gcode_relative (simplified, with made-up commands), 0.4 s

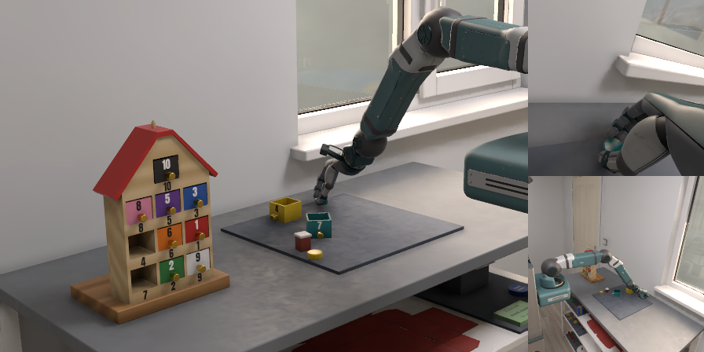R 801 -80 27, 34 30 -89, 80 -59 10, 23, tips 16 28 124, 21 65 125, 4 68 125. Base. Camera -755 1270 638, 77 -58 -26, -61 -79 -3

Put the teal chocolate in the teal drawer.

G91 G1 X-15.3 Y13.8 Z30.6 A0.1 B0.0 C1.1 S6.3
M100 (thumb) -1.2 -0.3 0.1
M100 (middle) 0.9 -1.6 -0.8
